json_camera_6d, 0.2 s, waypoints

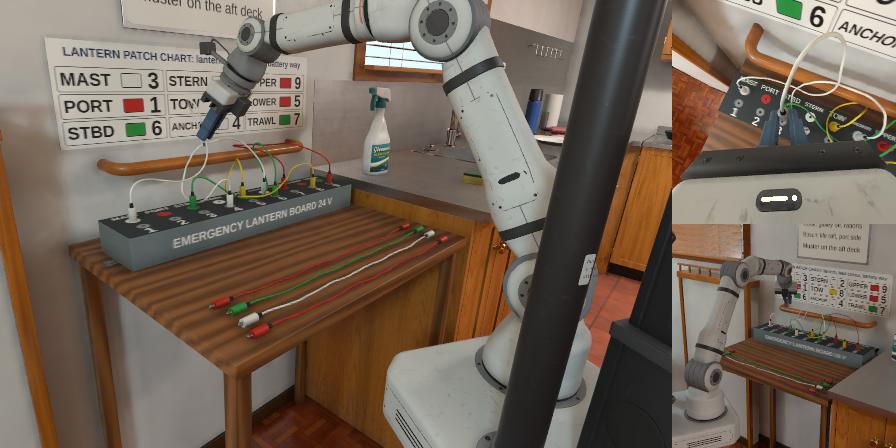R -273 -191 937, -58 70 41, 24 -33 91, 13. Base. Camera 392, 6 -94 -33
{"arm": {"position": [-0.273, -0.191, 0.937], "rotation": [-0.777, -0.629, -0.025, 0.238, -0.331, 0.913], "gripper": 0.013}, "base": [0.000, 0.000, 0.000]}

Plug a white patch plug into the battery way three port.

{"arm": {"position": [-0.281, -0.135, 0.951], "rotation": [-0.711, -0.703, -0.033, 0.264, -0.309, 0.914], "gripper": 0.006}, "base": [0.000, 0.000, 0.000]}
